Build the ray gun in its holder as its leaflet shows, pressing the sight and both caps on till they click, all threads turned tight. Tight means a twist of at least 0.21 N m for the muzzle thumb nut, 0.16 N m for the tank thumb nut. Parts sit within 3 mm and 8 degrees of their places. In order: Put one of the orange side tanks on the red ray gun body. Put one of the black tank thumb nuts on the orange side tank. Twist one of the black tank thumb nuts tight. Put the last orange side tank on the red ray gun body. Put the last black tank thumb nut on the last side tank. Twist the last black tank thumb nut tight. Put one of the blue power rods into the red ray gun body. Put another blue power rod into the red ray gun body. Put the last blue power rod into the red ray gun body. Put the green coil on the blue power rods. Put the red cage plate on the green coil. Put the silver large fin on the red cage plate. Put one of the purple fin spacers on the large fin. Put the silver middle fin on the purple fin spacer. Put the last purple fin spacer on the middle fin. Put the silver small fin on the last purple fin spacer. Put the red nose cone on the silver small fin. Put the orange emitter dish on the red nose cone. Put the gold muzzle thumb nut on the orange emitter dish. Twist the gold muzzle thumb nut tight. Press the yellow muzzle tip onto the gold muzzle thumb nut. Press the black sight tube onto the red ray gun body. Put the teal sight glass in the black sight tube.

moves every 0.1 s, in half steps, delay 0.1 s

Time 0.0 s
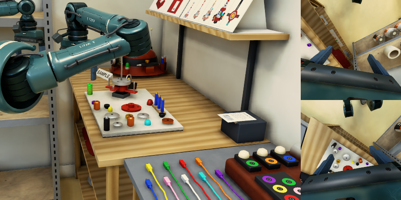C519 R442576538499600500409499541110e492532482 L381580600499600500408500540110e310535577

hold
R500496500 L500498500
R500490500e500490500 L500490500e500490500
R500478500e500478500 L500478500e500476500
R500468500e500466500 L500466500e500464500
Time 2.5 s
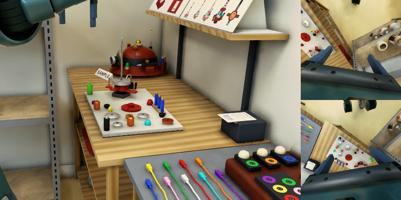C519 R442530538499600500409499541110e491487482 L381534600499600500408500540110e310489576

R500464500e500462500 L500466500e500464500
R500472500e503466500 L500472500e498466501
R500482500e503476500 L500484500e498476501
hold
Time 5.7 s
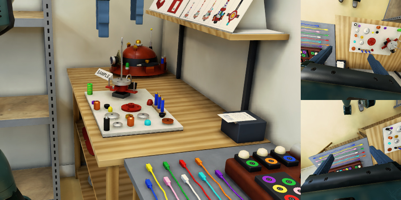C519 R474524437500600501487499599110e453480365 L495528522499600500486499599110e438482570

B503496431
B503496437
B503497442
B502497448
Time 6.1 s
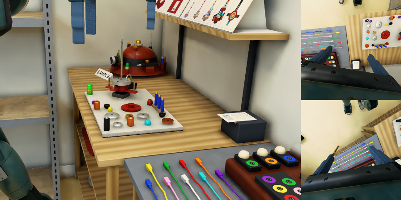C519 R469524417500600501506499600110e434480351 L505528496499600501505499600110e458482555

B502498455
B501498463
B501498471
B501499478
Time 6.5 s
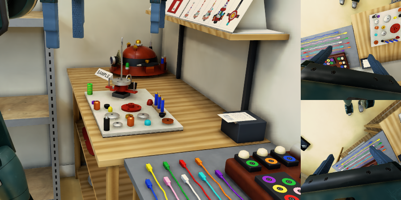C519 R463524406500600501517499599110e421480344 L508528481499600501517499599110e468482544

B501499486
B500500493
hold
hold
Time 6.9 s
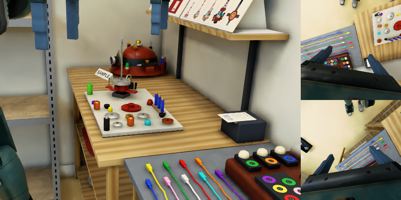C519 R462524404500600501520499598110e418480343 L509528477499600501519500598110e470482541

hold
hold
hold
hold
hold
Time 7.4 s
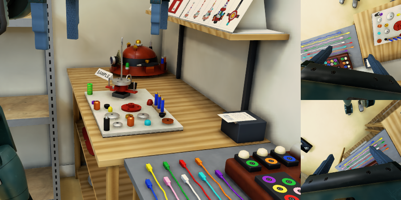C519 R462524404500600501520499598110e418480343 L509528477500600500519500598110e470482541

L500502503
L501504507498498501500
L500508516497494503500
L500512526495490504500
L498516535493488504500
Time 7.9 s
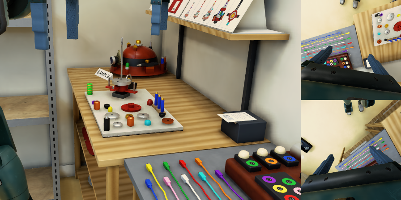C519 R462524404500600501520499598110e418480343 L509529479498600499516501599110e470483544

L497520544491484505500e487530547
L495524553489480506500e484536552
L494528562489478509500e476538559
L490530570489476509500e465540568
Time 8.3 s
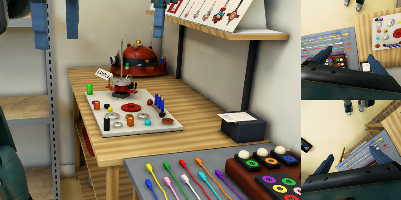C519 R462524404500600501520499598110e418480343 L508534489495600492504508600110e466490556

L485534577489472509500e456542572
L479536585488468507500e446540576
L473536590491466508500e436538576
L467536595492464506500e428532573
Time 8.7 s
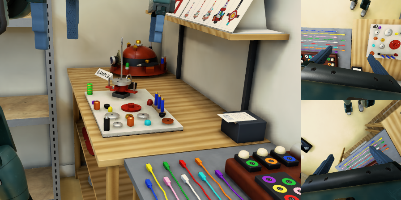C519 R462524404500600501520499598110e418480343 L505541506492598482482516597110e455499571

L461532597494462508500e419528569
L453532601495460507500e410526567
L448528600498460507500e405518560
L441524601499460506500e397508551
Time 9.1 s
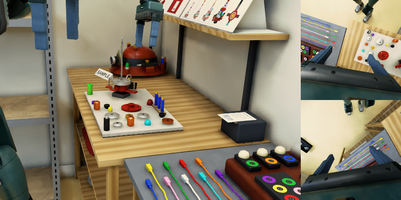C519 R462524404500600501520499598110e418480343 L496548527493597476455518587110e437504585

L436518599502460506500
L433514594505460503500
L429510590508460504500e393488524
Re500498500 L427504581509462505500e396478516
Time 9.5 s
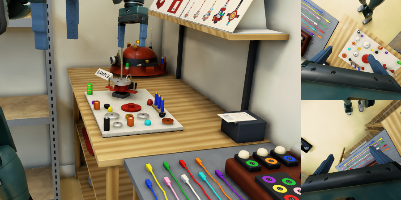C519 R462524404500600501520499598110e418480343 L483551547498597477431515571110e414503593

L427500575511466504500e401470506
L429496568514468504500e406466499
L432488559513470503500e416462492
L435488551513472503500e420464488
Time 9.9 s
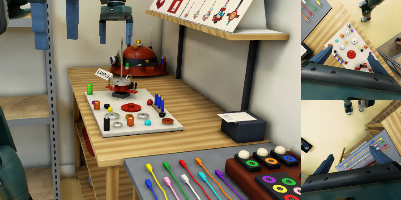C519 R462524404500600501520499598110e418480343 L468551563500599485415508552110e394496594

L442486545513476503500e433468485
L448486538513478503500e446466482
L454486530513482503500e452468483
L461488525510486502500e462470482
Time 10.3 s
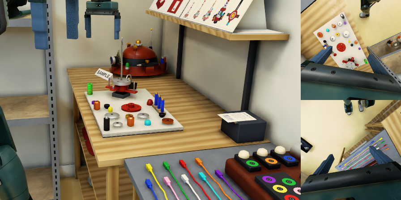C519 R462524404500600501520499598110e418480343 L456548572501600494407503537110e381489591

L470490520507488502500
L479494512507492502500
L488496507504496502500
L495498504503498500500
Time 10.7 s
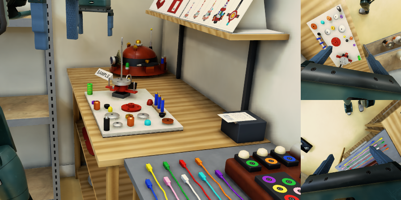C519 R462524404500600501520499598110e418480343 L451546576500600500405500530110e376486588

hold
L500500500
hold
L500500500500500500460
L500510500500500500460
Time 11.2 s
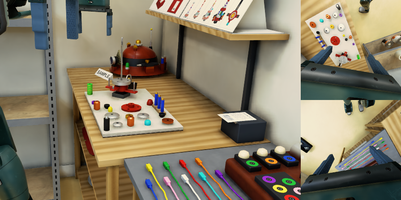C519 R462524404500600501520499598110e418480343 L450545576500600500404500529110e376486588

L500522500500500503460
L501548502500500503460
L503574503500500500460
L501594504500500500461
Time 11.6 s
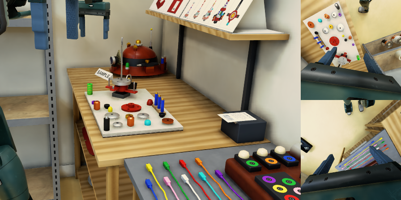C519 R462524404500600501520499598110e418480343 L450553577499600500404499529074e378486589

L501602504
L503604503
L504606505
L504604505
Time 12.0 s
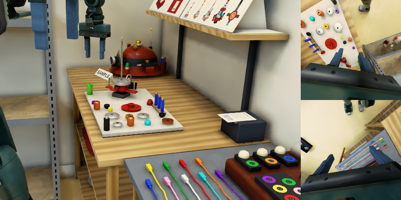C519 R462524404500600501520499598110e418480343 L450574577499600500404499529040e386488591

L503604503e548530515
L503602503499500498500
L504600502
L501590504
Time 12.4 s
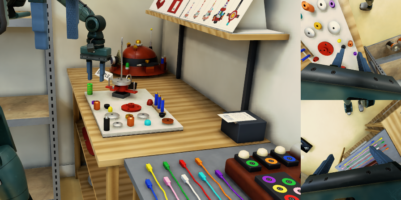C519 R462524404500600501520499598110e418480343 L451596578499600500404499530040e397494594

L503574503
L501552502
L500532500
L498516501
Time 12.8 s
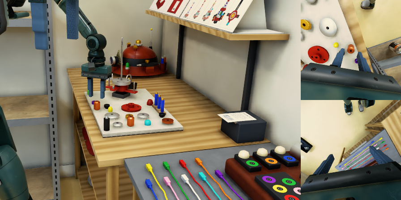C519 R462524404500600501520499598110e418480343 L451611579499600500405499530040e405499594

hold
hold
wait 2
L501510502
L503520503
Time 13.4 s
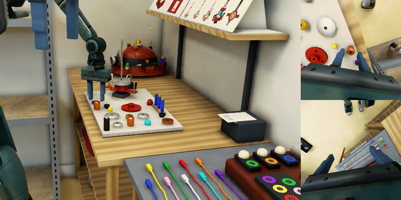C519 R462524404500600501520499598110e418480343 L451612579499600500405499530040e406499594

L500528503501498502500
L498530501
L500524500
L500514500
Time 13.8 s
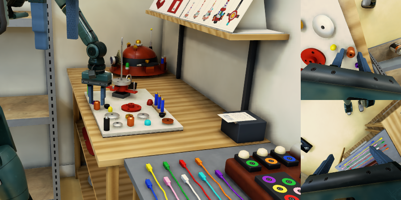C519 R462524404500600501520499598110e418480343 L451618579499600501404498529040e410502594

L500506500
hold
hold
L500500500500500500477
hold
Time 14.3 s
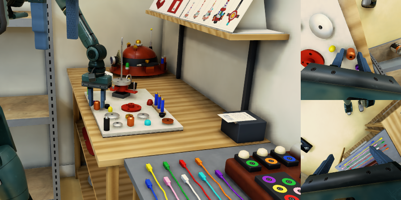C519 R462524404500600501520499598110e418480343 L451619579499600501404499529040e410502594

hold
hold
hold
hold
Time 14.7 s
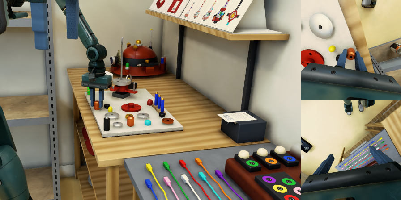C519 R462524404500600501520499598110e418480343 L451619579499600501404499529025e410502594

L500496500
L500484500500500500490
L501470502500498500500
L504454502500492500500
L511448504500484500500
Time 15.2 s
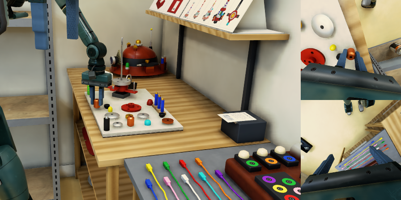C519 R462524404500600501520499598110e418480343 L451615579499600501404499528025e407500594

L529454513500478500500
L550464523500474500500
L574470533500470500500
L589468538500464500500
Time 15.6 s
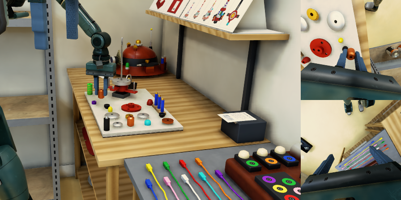C519 R462524404500600501520499598110e418480343 L459606583499600500401499511025e407499594

L591464544500462500500
L583462553500462500500
L567462566502462499500
L551464577502462499500
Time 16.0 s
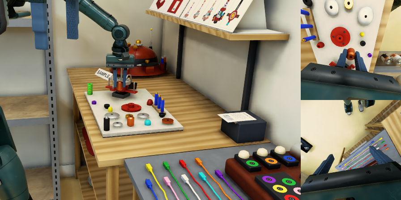C519 R462524404500600501520499598110e418480343 L477598592498600500401498484025e414504593

L535464590502462499500
L525464596500462500500
L518468591500466500500
L515474581503470500500
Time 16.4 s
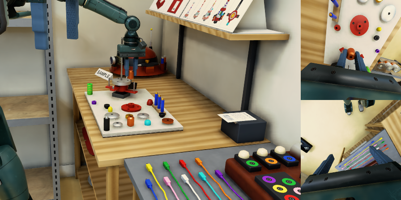C519 R462524404500600501520499598110e418480343 L484590611499600500410499457025e419506592

L511486561503476500500
L507500541500480500500
L504524520500484500500
L500540510503486500500
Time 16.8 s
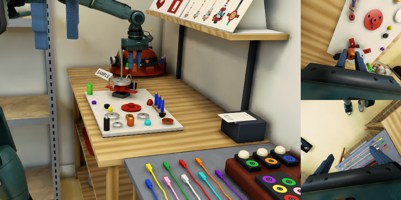C519 R462524404500600501520499598110e418480343 L487589622499600500418499443025e424509591

L500540503503492500500
L498528501500496500500
L499514498
L500504500
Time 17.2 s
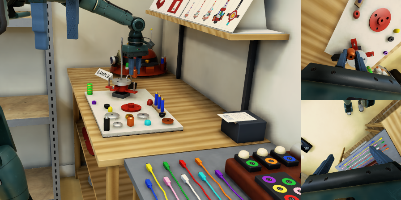C519 R462524404500600501520499598110e418480343 L487596623498600500421499438025e427511590

hold
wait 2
L501502486
L502504475
L502506477
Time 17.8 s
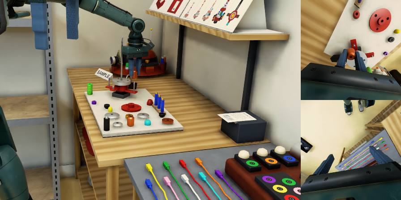C519 R462524404500600501520499598110e418480343 L487596621498600500421499438025e426510590

L501508489
L499512496
L500514497
L500514500
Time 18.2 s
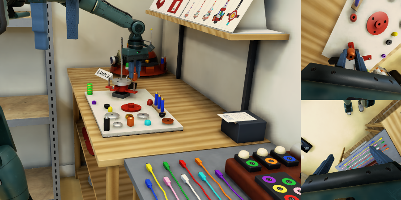C519 R462524404500600501520499598110e418480343 L487598619498600501421499438025e426511590

L500514500
hold
hold
L500500500
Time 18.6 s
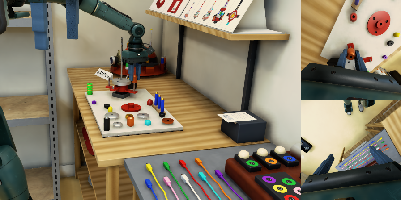C519 R462524404500600501520499598110e418480343 L487601619498600501421499438025e427512589

hold
L500504500
L500526500
L500548500
L500548500
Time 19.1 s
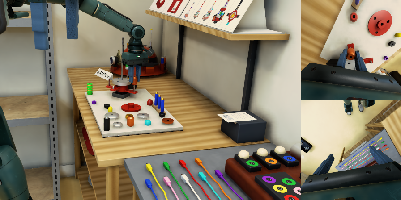C519 R462524404500600501520499598110e418480343 L487606619498600500421499438025e429514588

L500532500
L500514500
L500506500500500500510
hold
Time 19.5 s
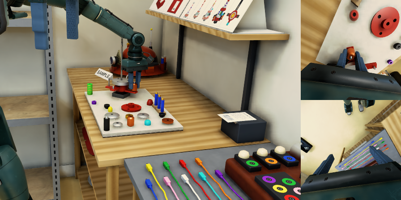C519 R462524404500600501520499598110e418480343 L487610619498600501421499438028e431517587

hold
hold
L500496500
L500486500
L500472500500500500503
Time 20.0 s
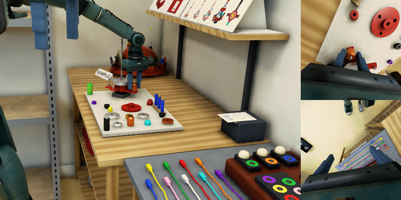C519 R462524404500600501520499598110e418480343 L487610619498600500421499439035e430516587

L500454500
L499444498
L496450495
L490468488
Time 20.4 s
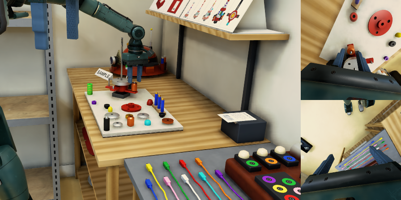C519 R462524404500600501520499598110e418480343 L487600618498600501421499438038e426511590

L479494471
L466512453
L454526437500500500500
L446534428
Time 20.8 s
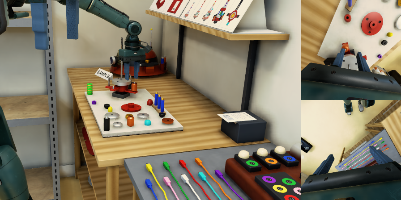C519 R462524404500600501520499598110e418480343 L481599611498600501421499438038e418506592

L444536422
L442536421
L445534424
L450532430
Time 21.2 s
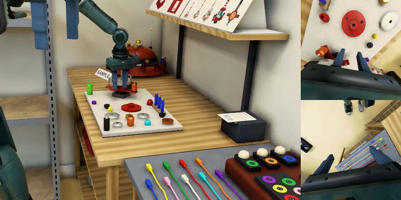C519 R462524404500600501520499598110e418480343 L469607595499600501421500438038e413502594

L459528443
L470524457
L482520476
L493518488
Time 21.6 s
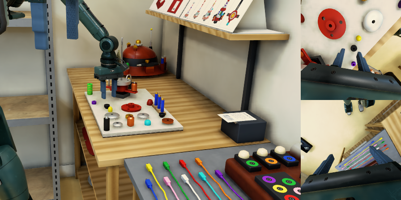C519 R462524404500600501520499598110e418480343 L461612585499600501421499438038e412501594

L497512497
hold
hold
L501500502
hold
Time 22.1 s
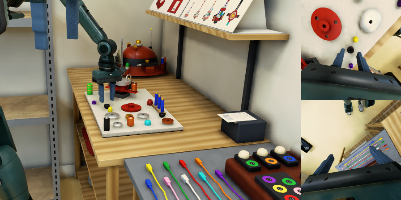C519 R462524404500600501520499598110e418480343 L460614584499600500421499438038e413502593

hold
hold
L500510500
L500520500
L498528501
